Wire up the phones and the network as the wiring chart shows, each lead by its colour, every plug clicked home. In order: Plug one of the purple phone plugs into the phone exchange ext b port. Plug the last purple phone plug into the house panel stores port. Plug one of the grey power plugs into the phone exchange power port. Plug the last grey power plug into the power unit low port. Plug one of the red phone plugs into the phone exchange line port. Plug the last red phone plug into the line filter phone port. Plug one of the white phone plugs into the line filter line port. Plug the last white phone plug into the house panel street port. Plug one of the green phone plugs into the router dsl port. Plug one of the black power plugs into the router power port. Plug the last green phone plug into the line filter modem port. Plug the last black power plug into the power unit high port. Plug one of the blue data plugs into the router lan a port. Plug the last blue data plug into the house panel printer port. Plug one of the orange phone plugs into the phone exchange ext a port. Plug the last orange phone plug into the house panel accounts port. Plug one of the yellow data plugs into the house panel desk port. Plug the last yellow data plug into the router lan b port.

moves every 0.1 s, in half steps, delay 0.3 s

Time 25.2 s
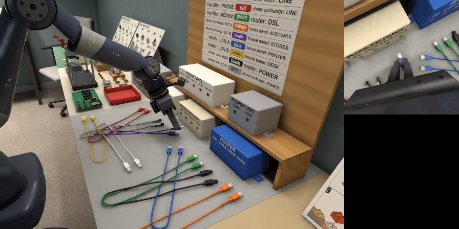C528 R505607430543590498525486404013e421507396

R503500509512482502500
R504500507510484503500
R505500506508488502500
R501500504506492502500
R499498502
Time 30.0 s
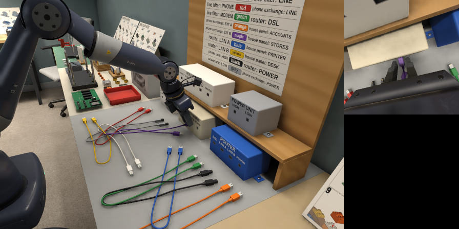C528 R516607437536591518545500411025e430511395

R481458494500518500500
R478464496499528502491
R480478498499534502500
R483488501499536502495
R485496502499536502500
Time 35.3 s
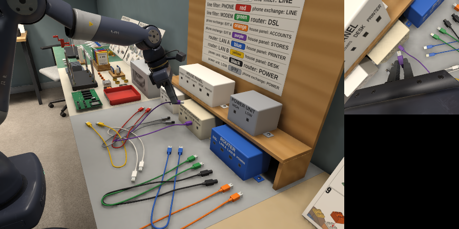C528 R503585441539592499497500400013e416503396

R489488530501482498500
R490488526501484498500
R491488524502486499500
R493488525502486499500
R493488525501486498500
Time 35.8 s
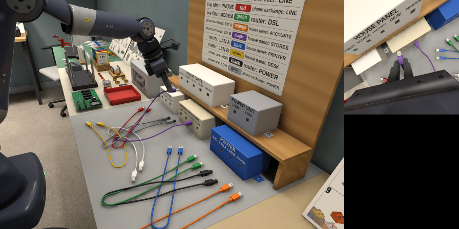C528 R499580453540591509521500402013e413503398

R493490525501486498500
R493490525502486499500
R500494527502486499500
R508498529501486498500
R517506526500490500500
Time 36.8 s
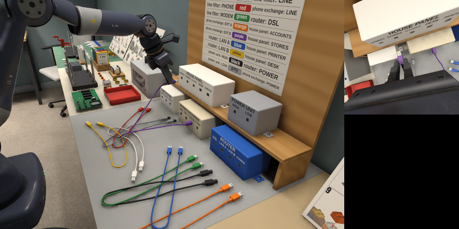C528 R500579468539590519544501410013e416506403

R499498498
hold
hold
R504498499
R508498500
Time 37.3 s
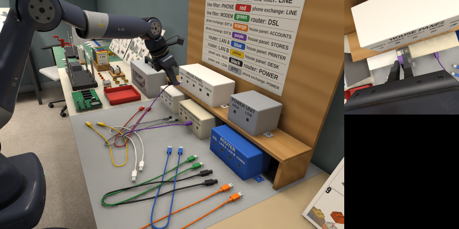C528 R503581470539590519544500410013e419509405

R510498501502500499500
R511498499
R509498498
R508498500
R510496503
R510496503
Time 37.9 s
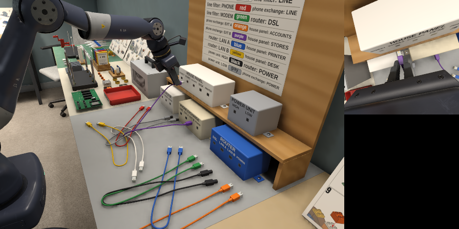C528 R506581470539590520544501410013e421510406

R510498503
R510498503
R508498502
R508498502
R510498503
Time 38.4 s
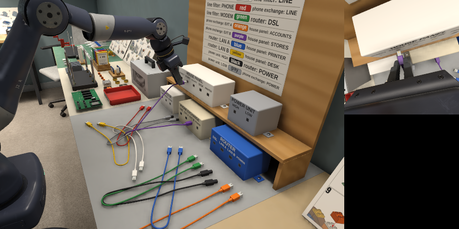C528 R509580471539590520544501410013e423512407

R512498503
R513498504
R513498504
R515500505
R519500508
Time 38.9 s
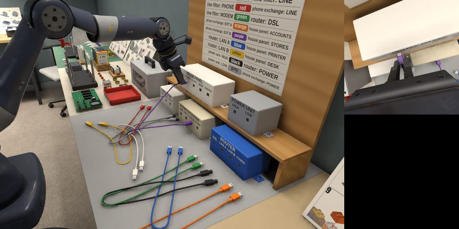C528 R510580472538590520544501410013e425514408

R521500508
R521500508
R519500506
hold
hold
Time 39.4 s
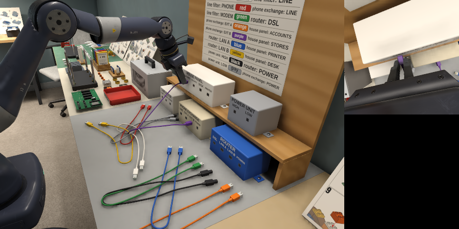C528 R512580473537591519544501410013e427517409

R517500507
R513500504
R510500503
R506500500
R501500498
hold
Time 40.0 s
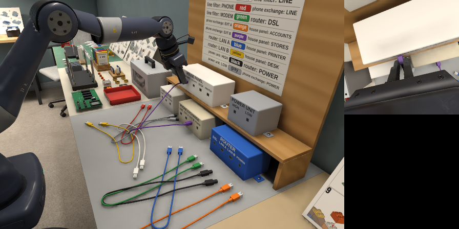C528 R512580473537591519544501410013e427517409

R501498498
hold
hold
R501498498501500498512
hold
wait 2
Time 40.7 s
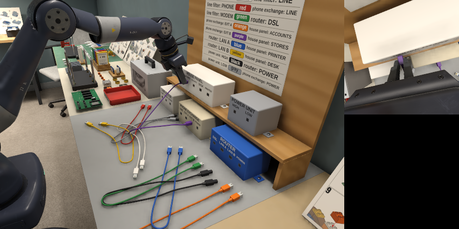C528 R512580473539590520544501410013e425515409

R497496497
R492480493
R482464490500502500487
R461454484499504504500
R445464482496506507476
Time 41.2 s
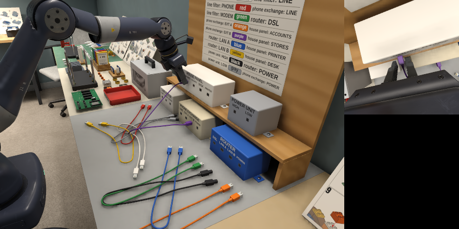C528 R512580473539590520544501410025e425515408

R445510482495506509500
R458560486496506507500
R479586492
R492590498499500502500
R498588499
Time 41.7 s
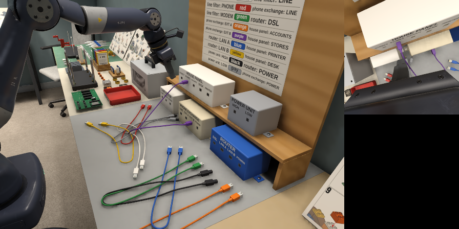C528 R500577469536592516540500408000e418509405

R499580498
R499560498
R499538498
R499518498
hold
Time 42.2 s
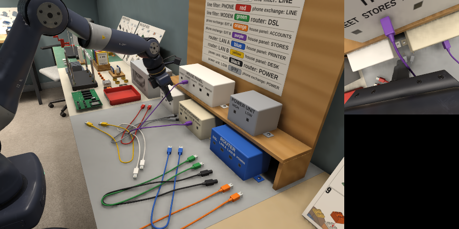C528 R499601469535593515540500408000e422513409

hold
hold
hold
hold
R501496498
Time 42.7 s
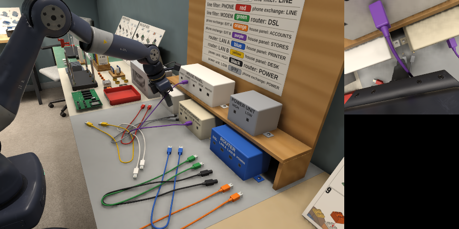C528 R499604469535593515540500408000e422513409

hold
hold
R501500498
R505510497500502500500
R510522495500504500500
R510530495
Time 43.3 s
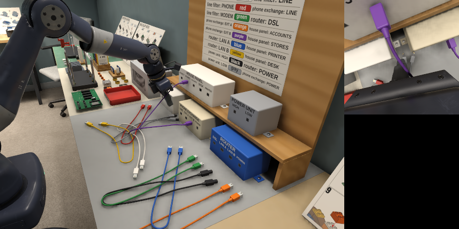C528 R499603469535593515540500408000e422513409

R508532494500502500500
R504530495
R501524496500500500518
hold
R501502498
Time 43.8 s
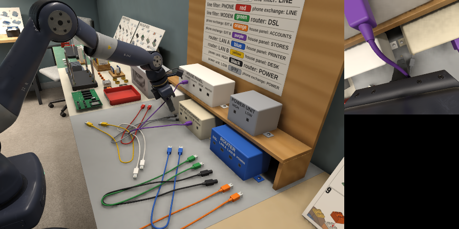C528 R501611468535593514537500407000e426517411

hold
R499500498
R499506498
R501510498
R501512498
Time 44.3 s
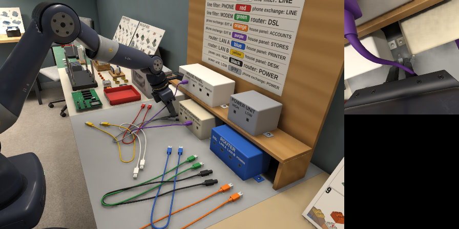C528 R502613468535593514538500407018e426518412

R499514498
R491514495
R486514492499502502482
R486514492
R491514495499500502500
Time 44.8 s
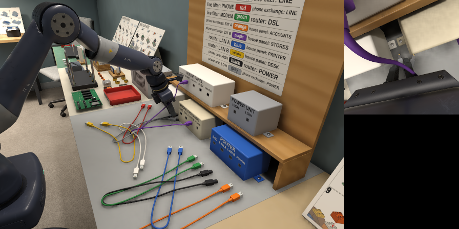C528 R501614468536592515538500407018e426518412

hold
hold
hold
hold
hold
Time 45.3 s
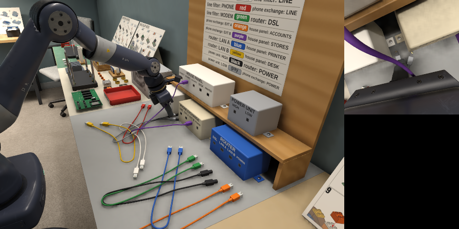C528 R500614467536592515537500407000e425517411

R498496499
R498484499500500500522
R498474506500496500500
R497474510499494502500
R498484508
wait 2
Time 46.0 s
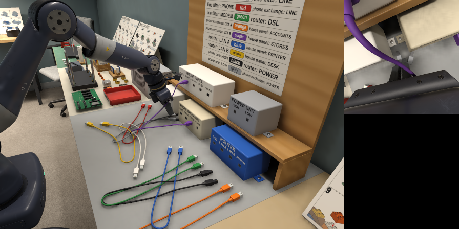C528 R499612467535592515538500408011e425516411

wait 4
R501500498
hold
hold
R499498498
R499500498
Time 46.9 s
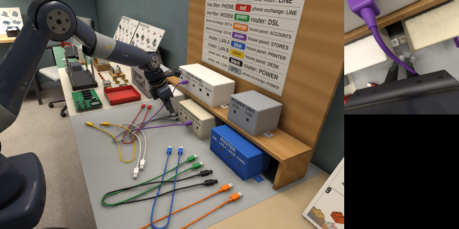C528 R499610469534593515540500408022e425516411

R502510499500498500500
R506522500500494500500
R504526499
R501522498
R499512498
hold
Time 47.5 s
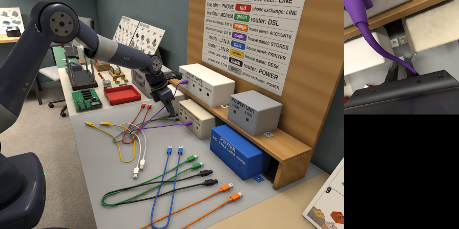C528 R500614469534593516542500409022e426518412

hold
R499500498500500500478
hold
hold
hold
hold
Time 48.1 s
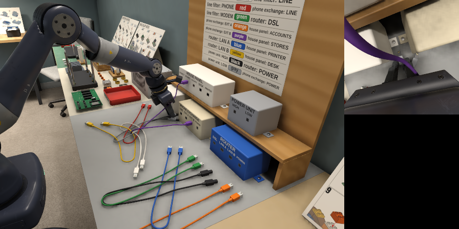C528 R500616469534593516542500409021e427518412

hold
R497478497
R491456495
R486436492
R484426491
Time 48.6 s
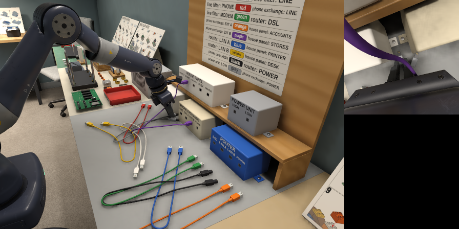C528 R500615468534593516542500409013e426518412

R482420490
R482420490
R482420490
R484420491
R484422489
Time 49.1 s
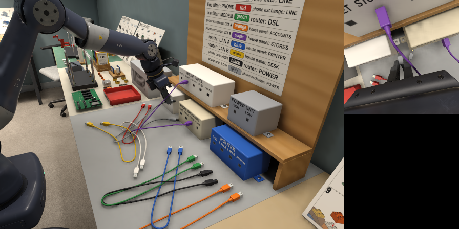C528 R496595466534593516542500409013e418509406

R485426481
R494444457
R507472429
R516504411502498501500
R522528404
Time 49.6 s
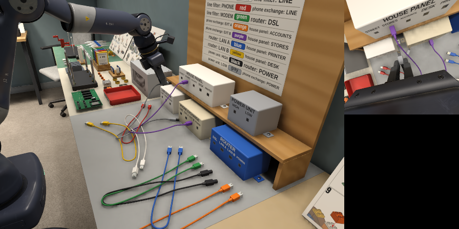C528 R492576461534593516542500409013e411502398

R524540405
R524544405501498498500
R523548409
R523556417
R527562437
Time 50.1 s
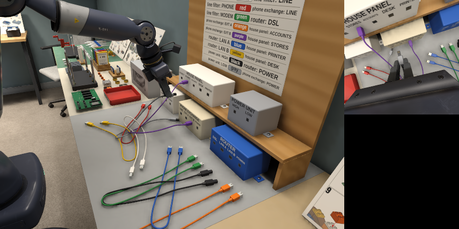C528 R498582439534592517543501410013e410499389

R530562461
R529558488
R527552506
R526542512
R520532510
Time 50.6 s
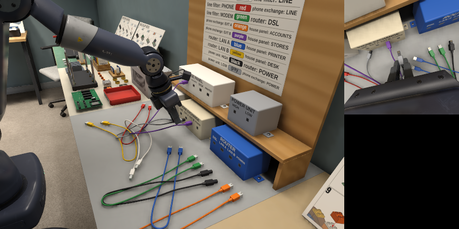C528 R505598422534592518544501410013e417501385

R509518505
R502504501
hold
hold
hold
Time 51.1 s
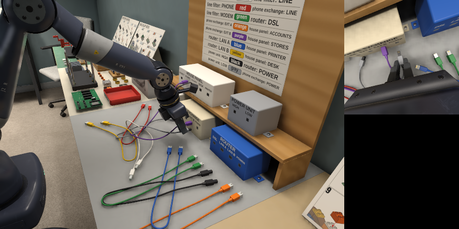C528 R511607425534592517544501410013e426507388

hold
R498498499
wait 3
R502498501501498498500
R506498502501498496500
R510498501501500496500
R512500502501500496500
R510500501503500497500
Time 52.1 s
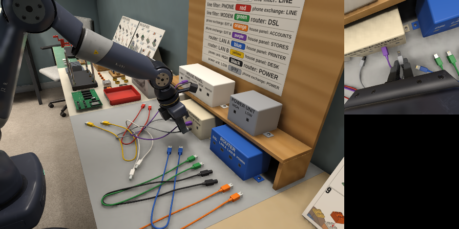C528 R511607425535592518544500410013e426507388

R510500501503500497500
R510498501
R510498503501498498500
R508498502
R510498503
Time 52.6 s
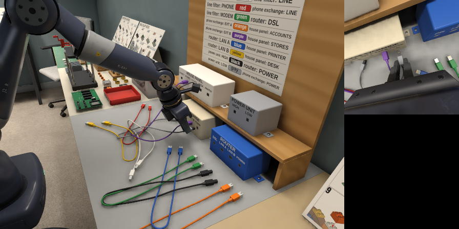C528 R514607426538591519544501410013e427508389

R510498503
R507500504
R509500505
R511496505
R513496506
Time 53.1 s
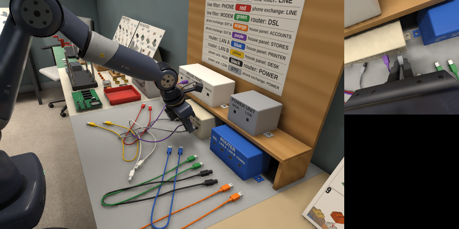C528 R517607427538590520545501411013e429509389

R515496506
R515496506
R518498510
R520498510
R524498511
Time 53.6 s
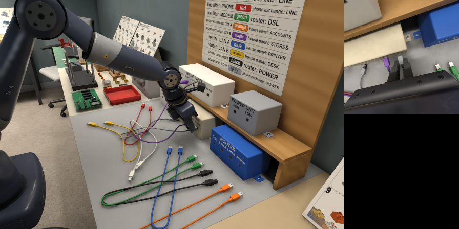C528 R518607428536591519545501411013e431511390

R518498510
hold
hold
hold
R517498507
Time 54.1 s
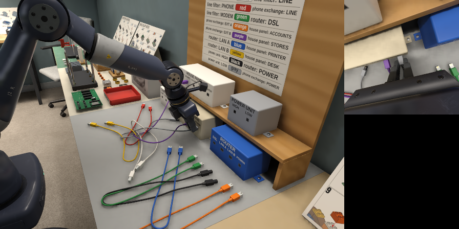C528 R519607428536591519545501411013e432512391

R511498505
R507498504
R504498501
R500498500
hold
hold
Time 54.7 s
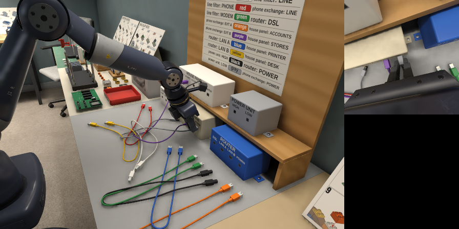C528 R519607428537591519545501411013e431511390

R500496500501500498512
hold
hold
hold
hold
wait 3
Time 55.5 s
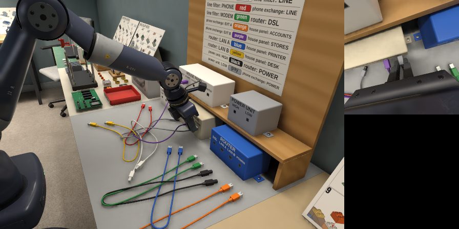C528 R519607428538591519545500411014e431511390

R496496499
R491480495
R484458491
R474432488500502500500
R464418495500504500491
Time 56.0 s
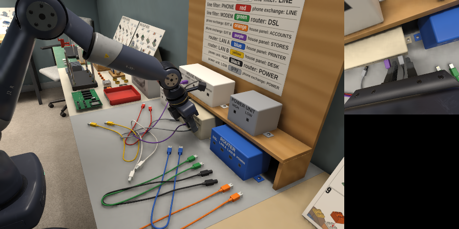C528 R519605428538590520545500411025e430510390

R452422521499512502500
R446436549498520506485
R445448567498526506500
R445458573498530506493
R446466576499532504500
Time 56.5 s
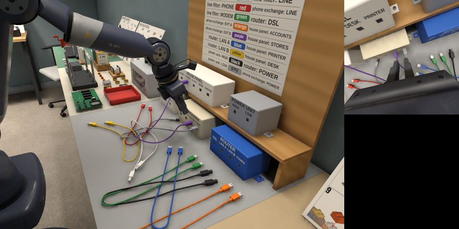C528 R509588430539591517539501408011e419502387

R450478577499536504500
R457490573499536502500
R461502570500536500500
R465520563502538501500
R474542553502536501500
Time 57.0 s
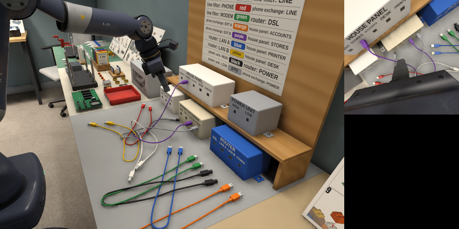C528 R495579450538592504510500400000e411501396

R488572532500528500500
R498594512500520500510
R508598500502514501507
R518588495502512501516
R533562489500508500500
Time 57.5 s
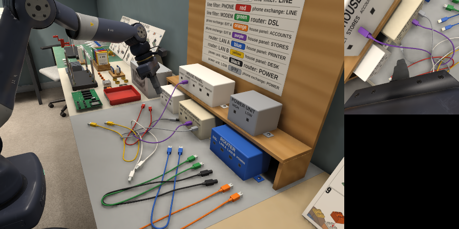C528 R489594464537593491478500403000e415510411

R544534486500502500519
R542518485
R535512487
R519502493501500498500
hold
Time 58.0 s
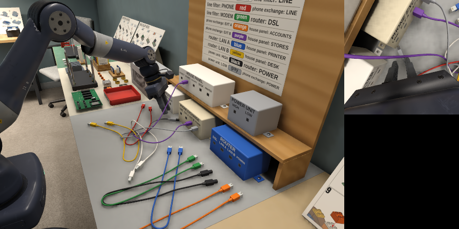C528 R498610462536593489472500404024e424518415

R498498499
hold
hold
R501500496500494500500
R504506495502490501500
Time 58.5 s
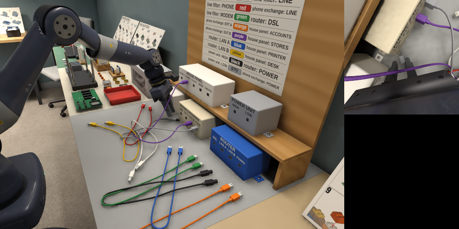C528 R500610461536593490472500404024e425519415

R504512495502488501500
R503516497500488500500
R501520496500492500500
R499520496
hold
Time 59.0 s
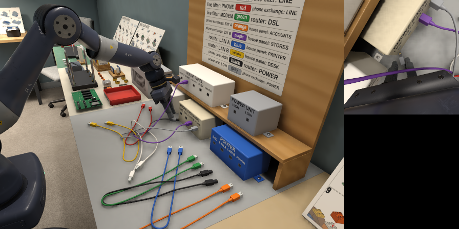C528 R501613461537593493480501402024e426519415

hold
R501498498500500500476
hold
hold
hold
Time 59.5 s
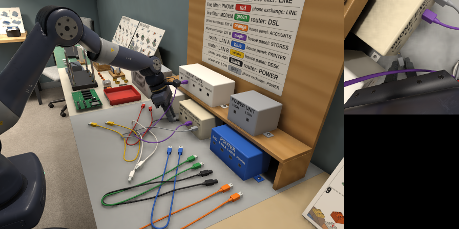C528 R501616461537593494481501402018e427520415

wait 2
R481486501
R467468505
R472444502
R486428498
R493418496
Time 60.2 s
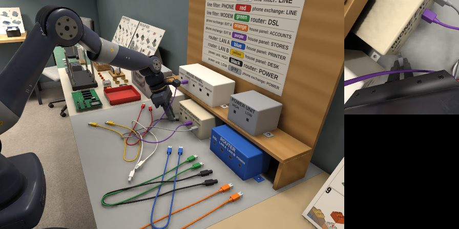C528 R500615461537593494481501402013e426519415

R495418496
R495416496
R495418494
R498418491500498500500
R503420482500496500500
